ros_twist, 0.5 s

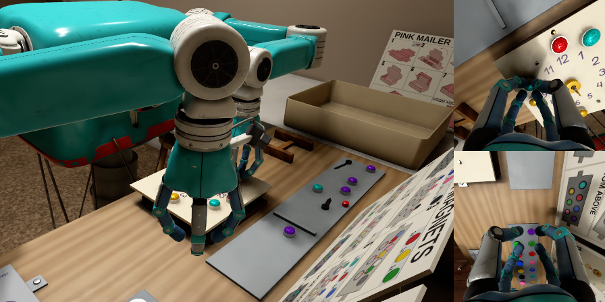R 520 -256 134, -2 -1 -100, 63 -78 0, 31, tips 0 -22 123, 22 0 123, 0 22 123, -22 0 123. L 402 8 60, 1 0 -100, 23 -97 0, 14, tips 0 13 123, 14 0 123, 0 -15 123, -14 0 123. Base. Camera 735 -515 419, -51 73 -46, 80 60 6

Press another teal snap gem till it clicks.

right_twist: {linear: {x: 0.000, y: 0.000, z: 0.000}, angular: {x: 0.00, y: 0.00, z: 0.00}}
right_gripper: {position: 0.031}
right_thumb: {thumb_x: 0.000, thumb_y: 0.000, thumb_z: 0.000}
right_index: {index_x: 0.000, index_y: 0.000, index_z: 0.000}
right_middle: {middle_x: 0.000, middle_y: 0.000, middle_z: 0.000}
right_ring: {ring_x: 0.000, ring_y: 0.000, ring_z: 0.000}
left_twist: {linear: {x: -0.001, y: -0.002, z: -0.024}, angular: {x: 0.00, y: 0.00, z: 0.00}}
left_gripper: {position: 0.000}
left_thumb: {thumb_x: 0.000, thumb_y: -0.011, thumb_z: -0.006}
left_index: {index_x: -0.018, index_y: 0.000, index_z: -0.007}
left_middle: {middle_x: 0.000, middle_y: 0.015, middle_z: -0.008}
left_ring: {ring_x: 0.014, ring_y: 0.000, ring_z: -0.008}
cmd_vel: {linear: {x: 0.000, y: 0.000}, angular: {z: 0.000}}
